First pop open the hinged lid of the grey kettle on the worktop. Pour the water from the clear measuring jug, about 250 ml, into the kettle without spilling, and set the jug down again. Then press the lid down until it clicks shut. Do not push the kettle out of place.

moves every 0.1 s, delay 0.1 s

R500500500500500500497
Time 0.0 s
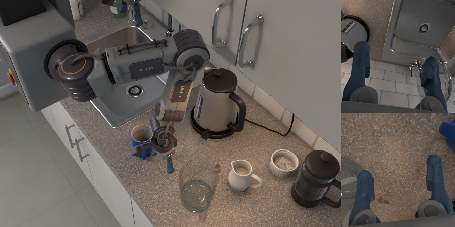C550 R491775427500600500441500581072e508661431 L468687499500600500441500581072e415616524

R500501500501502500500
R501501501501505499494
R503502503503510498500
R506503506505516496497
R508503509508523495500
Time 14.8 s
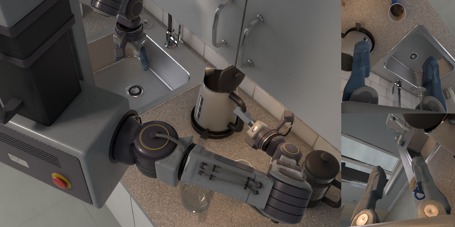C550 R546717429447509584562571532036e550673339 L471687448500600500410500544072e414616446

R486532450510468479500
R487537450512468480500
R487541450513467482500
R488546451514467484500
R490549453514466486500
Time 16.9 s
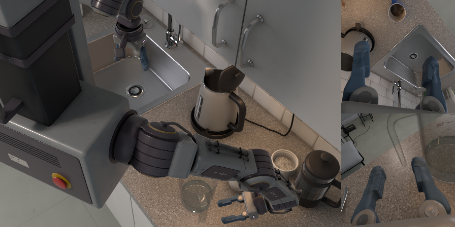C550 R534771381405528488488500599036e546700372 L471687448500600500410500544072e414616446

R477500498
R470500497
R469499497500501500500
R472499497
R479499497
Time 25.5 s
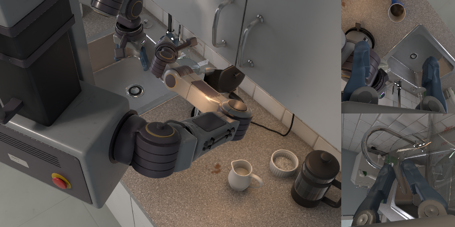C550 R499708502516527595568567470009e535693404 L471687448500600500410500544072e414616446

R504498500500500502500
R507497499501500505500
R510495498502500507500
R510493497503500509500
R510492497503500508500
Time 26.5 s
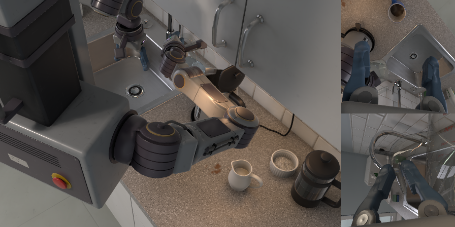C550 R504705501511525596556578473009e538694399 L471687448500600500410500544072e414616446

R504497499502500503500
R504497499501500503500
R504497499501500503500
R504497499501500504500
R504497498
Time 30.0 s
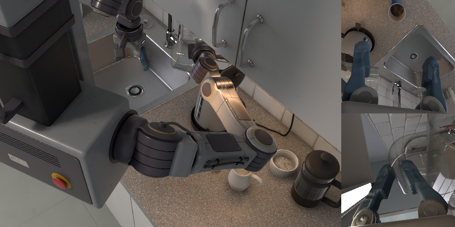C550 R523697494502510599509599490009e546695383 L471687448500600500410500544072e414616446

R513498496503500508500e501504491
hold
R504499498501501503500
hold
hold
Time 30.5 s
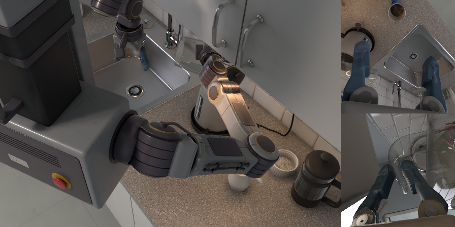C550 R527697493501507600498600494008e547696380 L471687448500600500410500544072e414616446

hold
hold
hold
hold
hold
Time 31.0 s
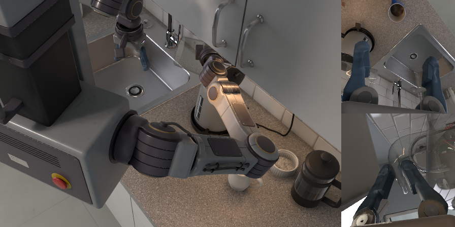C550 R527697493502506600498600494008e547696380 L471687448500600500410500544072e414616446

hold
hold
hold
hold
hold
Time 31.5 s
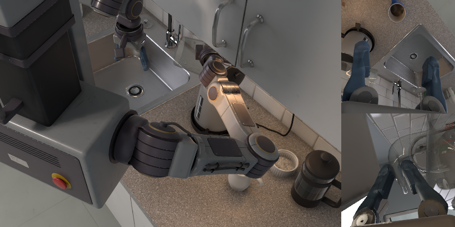C550 R527697493502506600498600494008e547696380 L471687448500600500410500544072e414616446

hold
hold
hold
hold
hold
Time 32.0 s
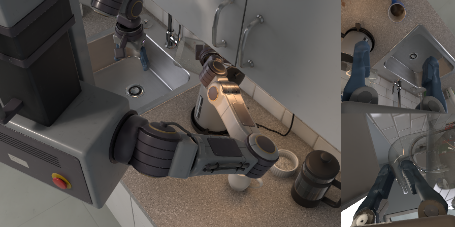C550 R527697493502506600498600494008e547696380 L471687448500600500410500544072e414616446

hold
hold
hold
hold
hold
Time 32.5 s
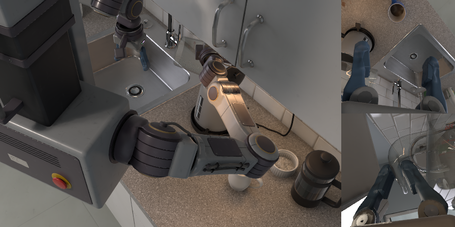C550 R527697493502506600498600494008e547696380 L471687448500600500410500544072e414616446

hold
hold
hold
hold
hold
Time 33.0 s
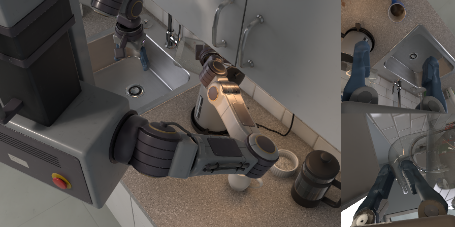C550 R527697493502506600498600494008e547696380 L471687448500600500410500544072e414616446

hold
hold
R500500501
R495500502499500497500
R489501504498500492500
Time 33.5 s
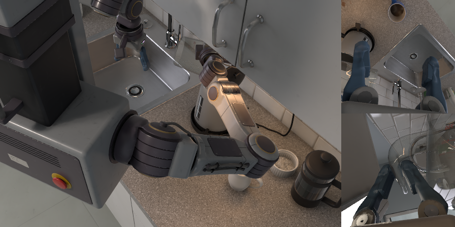C550 R527697493502506600498600494008e547696380 L471687448500600500410500544072e414616446

R478503508495500485500
R470506511493499479500
R463508513491499475500
R462511513490500473500
R462514513490500472500
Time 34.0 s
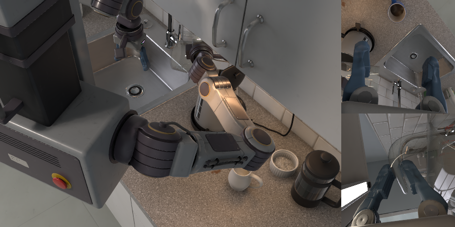C550 R519698496503513599518597487008e545696386 L471687448500600500410500544072e414616446

R464516513490500471500
R465519512490500471500
R467521511489500471500
R465525511489500471500
R464528512489500471500
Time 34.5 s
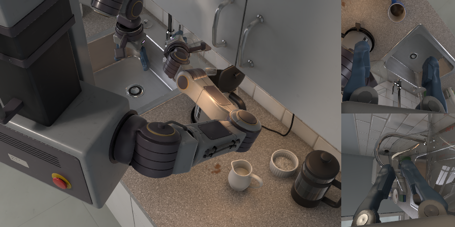C550 R505705501511524596554580474008e538695398 L471687448500600500410500544072e414616446

R462532513490499471500
R462535512490498472500
R463535508492493473500
R464533503493487476500
R467530492495479478500
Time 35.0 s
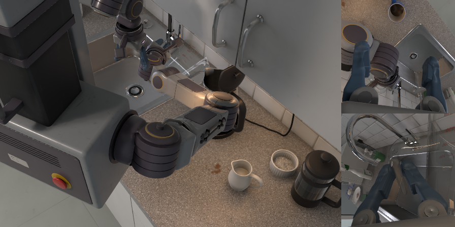C550 R490718506520531593581549466008e527692412 L471687448500600500410500544072e414616446

R472529480496473481500
R479528464498469483500
R486528451499467484500
R494527438501467485500
R500526429502468486500
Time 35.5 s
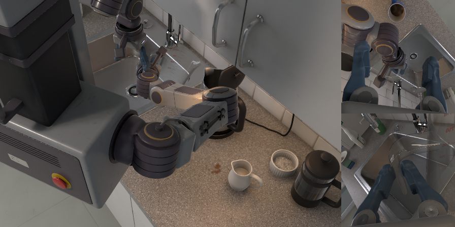C550 R480729497496532595597523496008e530689411 L471687448500600500410500544072e414616446

R507525423503469488500
R511523421503470489500
R515521420504472490500
R517519419505473491500e531493448
R519517419505474493500e527492446
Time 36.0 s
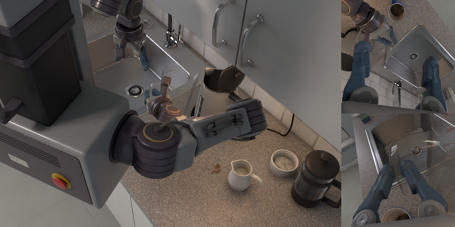C550 R482739468463533587592505538008e543685397 L471687448500600500410500544072e413616446

R521517419505474494500
R523516420505475495500
R524516420505475496500
R526515420505475497500
R527515421504474498500
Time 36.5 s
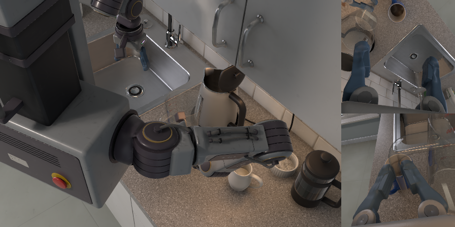C550 R490747436438533571574493567008e553680377 L471687448500600500410500544072e414616446

R529515421502473499500
R531515422501472500500
R534515423500470501500
R537515425500468501500
R539514430499466501500
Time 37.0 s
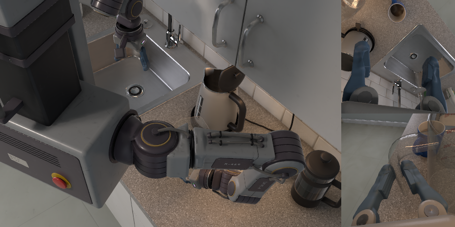C550 R502753405417532546544489589008e555675366 L471687448500600500410500544072e414616446

R539514439499465502500
R535517453498468503500
R529522467497472503500
R519528481496481503500
R510531490496488501500
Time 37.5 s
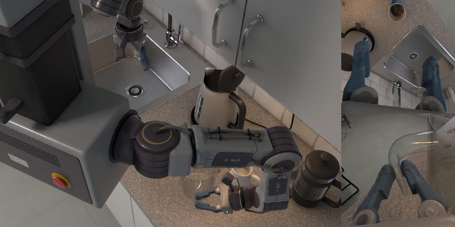C550 R516759382405530505502491600008e554680371 L471687448500600500410500544072e414616446

R504529496495494500500
R501523498494496499500
R501516500495497499500
R500510500496498499500
R500506500
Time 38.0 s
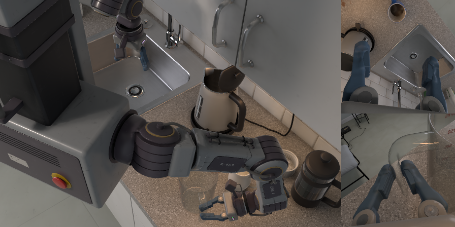C550 R519770380405529491490498599008e550691374 L471687448500600500410500544072e414616446

hold
hold
hold
R500502500499500499528
hold
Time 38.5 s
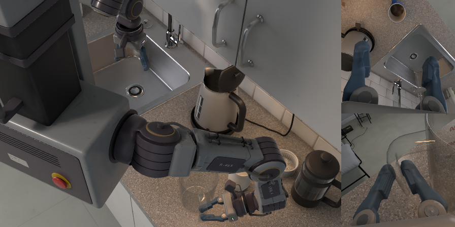C550 R519771380405529490489499599008e549692375 L471687448500600500410500544072e414616446

hold
hold
R500500500499500500500
hold
hold
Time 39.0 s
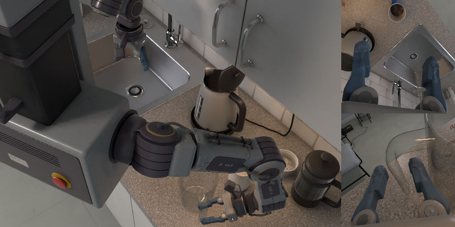C550 R519771380405530490489500599033e549693375 L471687448500600500410500544072e414616446

hold
hold
hold
R505499500
R512499501
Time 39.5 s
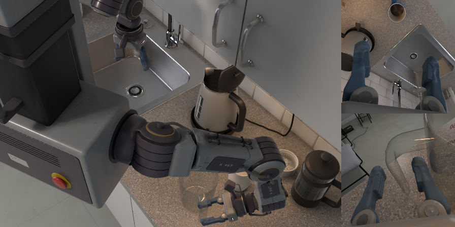C550 R519771380405529489489500599036e549693375 L471687448500600500410500544072e414616446

R522499503500501500500
R531499505499502500503
R536495509497506499500
R537491512495512499500
R533484519491520499500
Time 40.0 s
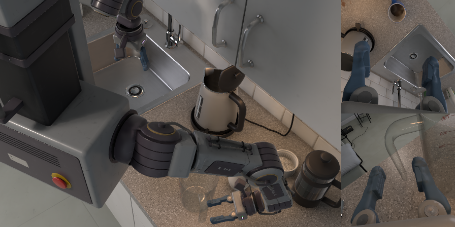C550 R527771381405529491491501600039e548695372 L471687448500600500410500544072e414616446

R528479525488527500500
R523474531486532501500
R519471536485534502500
R516468540485535504500
R513466544486535506500
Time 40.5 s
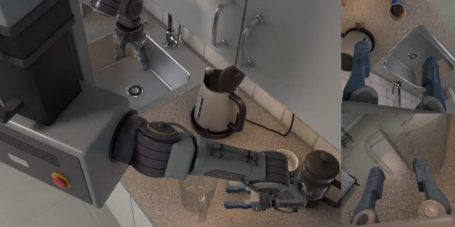C550 R538763391407530519525517595039e551690364 L471687448500600500410500544072e414616446

R511465547486536508500
R509465548487535509500
R508465550488535511500
R508464551489535513500
R506463552491536515500
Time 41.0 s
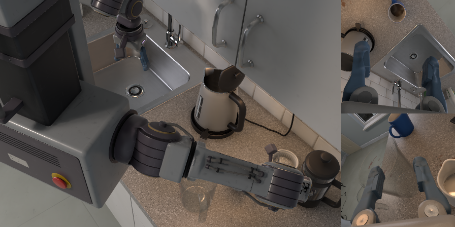C550 R543750409422529555562538569039e552682351 L471687448500600500410500544072e414616446

R505463552493536516500
R504464552494535518500
R503465551496535520500
R502467550497534521500
R501469548499534522500
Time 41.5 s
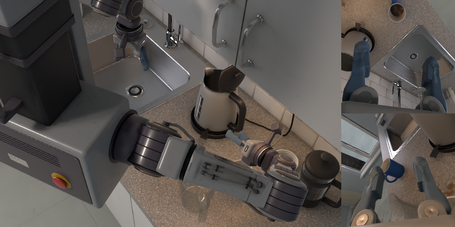C550 R545736430449524582575559530039e551679344 L471687448500600500410500544072e414616446

R501472546501533522500
R501475543503533523500
R501478540505532524500
R501481536506532524503
R502484531508531524503
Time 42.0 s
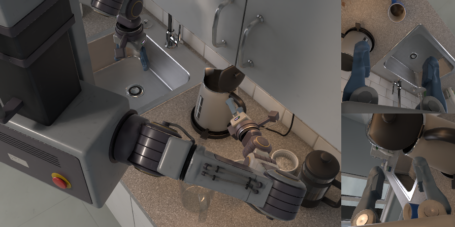C550 R545726448484513598560580500039e551682346 L471687448500600500410500544072e414616446

R503488527509530524504
R504492522511528523500
R504496517511525521500
R503499511510521517500
R502500507507515513500
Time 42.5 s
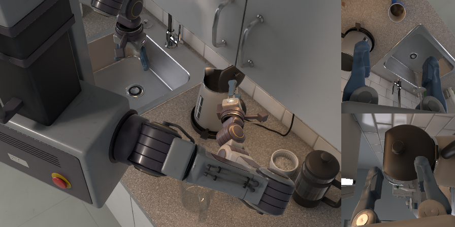C550 R547721459520501598531595493043e549693355 L471687448500600500410500544072e414616446

R501501504505510508500
hold
hold
hold
hold
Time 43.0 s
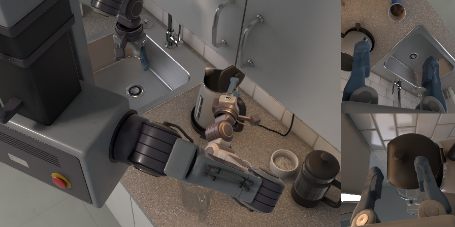C550 R547721461534497594519598496043e547699359 L471687448500600500410500544072e414616446

R502500505
R505500511
R508500521
R510500528499499500500
R510500529
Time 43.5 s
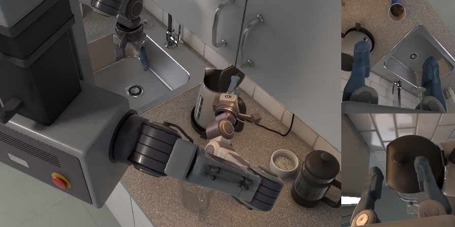C550 R548721463534497594519598496043e547700361 L471687448500600500410500544072e414616446

R509499526
R507499520
R505499514
hold
hold
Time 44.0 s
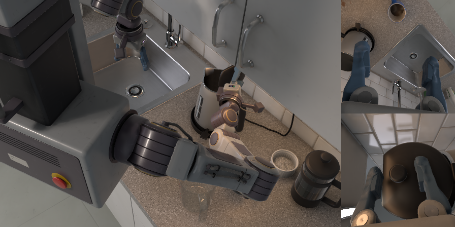C550 R552721473533498594519598496043e546701368 L471687448500600500410500544072e414616446

hold
R500500500500500500460
R500500500500500500460
R500500500500500500460
R500500500500500500460
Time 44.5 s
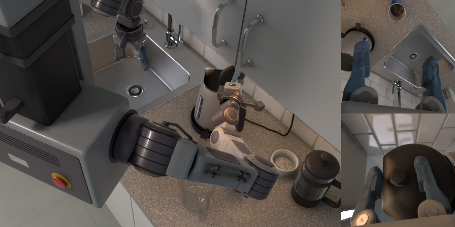C550 R552721474533498594519598496040e546701368 L471687448500600500410500544072e414616446

hold
hold
R500501500
hold
hold
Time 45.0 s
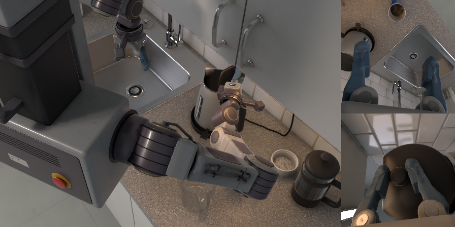C550 R552720474533498594519598496020e546701368 L471687448500600500410500544072e414616446

hold
hold
hold
R499501502498500499500
R498501503495500497500
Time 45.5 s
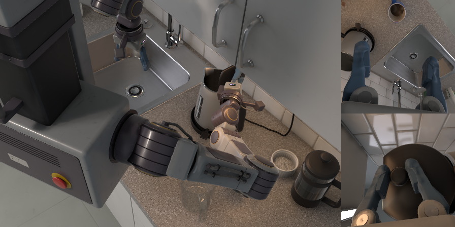C550 R552720474533497594519598496019e546701368 L471687448500600500410500544072e414616446

R495501506491500493500
R493501509486500490500
R491502511483500488500
R490503512481500487500
R489504513481500486500
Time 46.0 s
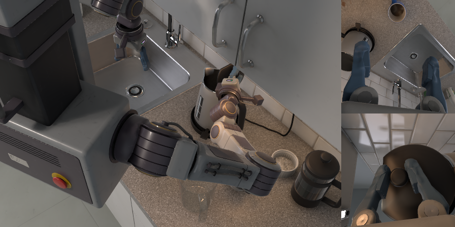C550 R551720477534507594528595483018e547699370 L471687448500600500410500544072e414616446

R489505513480499486500
R489507513480499485500
R489508512480499486500
R490509511480500485500
R490510510480500486500
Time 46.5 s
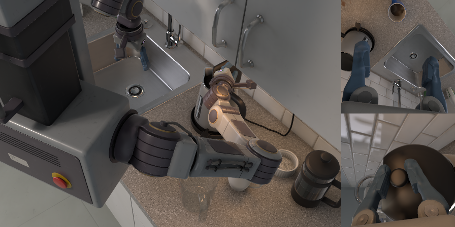C550 R547722482537525590545580460017e548695376 L471687449500600500410500544072e414616446

R491511509479500486500e495499521
R492511509479500486500e493501522
R492512509479500486500
R492512508480500486500
R493513508480500486500
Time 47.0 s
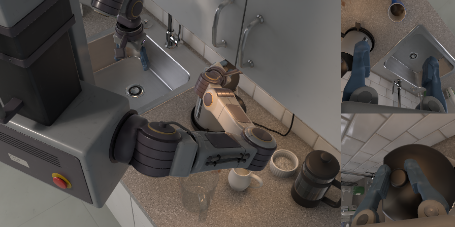C550 R543726487543541580559555440017e546695385 L471687449500600500410500544072e414616446

R493513507480500486500
R494514507480500486500
R494514506480499486500
R495514505481499486500
R496513504482500487500
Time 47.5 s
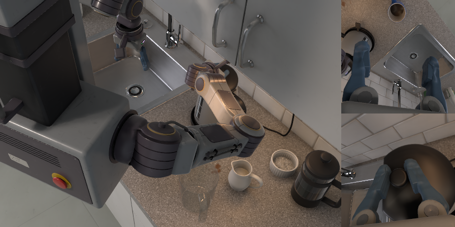C550 R541731490553552567567524429017e540696395 L471687449500600500410500544072e414616446

R497511503486500490500
R498509502489500493500
R499507500494500496500
R499507500
R499508498
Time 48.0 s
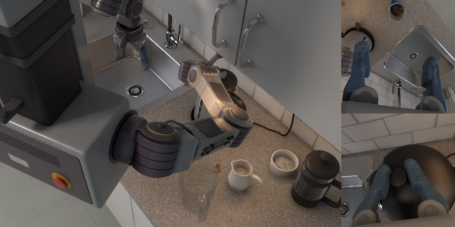C550 R540735491560556557569501427017e535696402 L471687449500600500410500544072e414616446

R499508498
hold
hold
hold
R499508498499500500510
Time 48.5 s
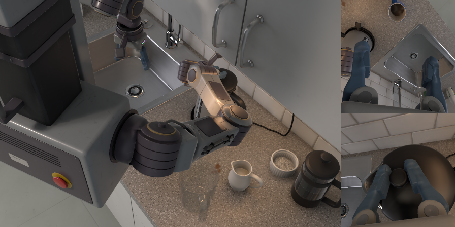C550 R540736492561555557569500427017e534696402 L472687449500600500410500544072e414616446

R499507498499500500518
R499506498
R499504498499500501525
R500501497
R501499496500500501516
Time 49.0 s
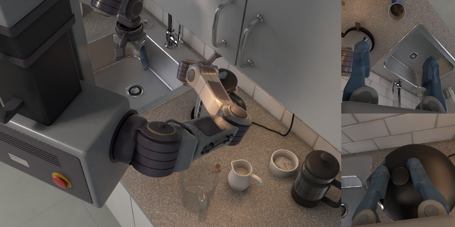C550 R539736492561555557569499427028e534696403 L471687449500600500410500544072e414616446

R499496493500500501500
R493490493501500501509
R483486485
R475484477500500501517
R467483469
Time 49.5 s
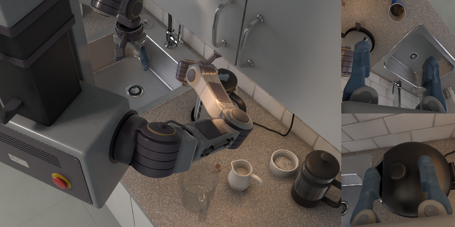C550 R538733489560556557569499428053e535698401 L471687448500600500410500544072e414616446

R462484463500501500514
R458486459
R458488459
R465491466
R473494474
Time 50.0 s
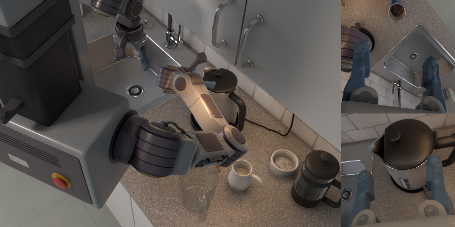C550 R523727475560556557569500428071e532708394 L471687448500600500410500544072e414616446

R484497485
hold
hold
hold
hold
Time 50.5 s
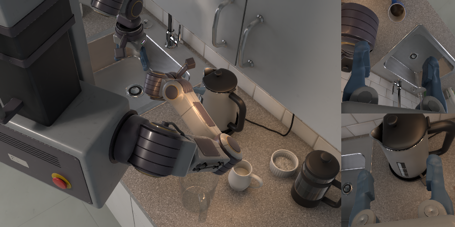C550 R516726468560556557569499427071e529712392 L471687448500600500410500544072e414616446

hold
hold
hold
hold
hold
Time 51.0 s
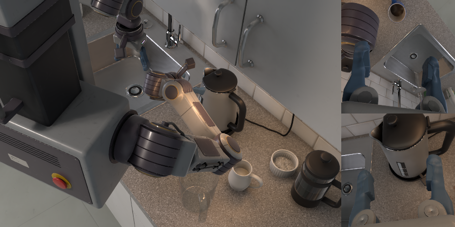C550 R516726468561556556568499427071e529712392 L471687448500600500410500544072e414616446

hold
hold
hold
hold
hold
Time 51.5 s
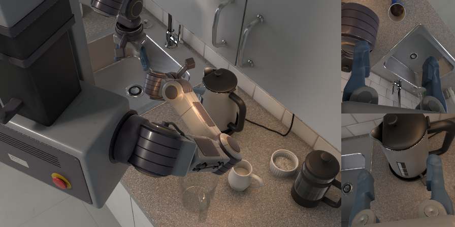C550 R516726468561556556568499427071e529712392 L471687448500600500410500544072e414616446

hold
hold
hold
hold
hold
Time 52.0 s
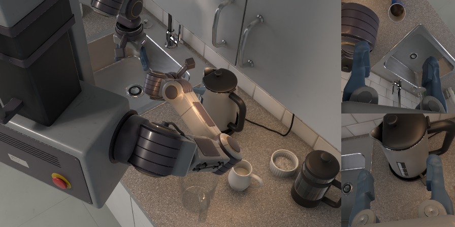C550 R516726468561556556568499427071e529712392 L471687448500600500410500544072e414616446

done
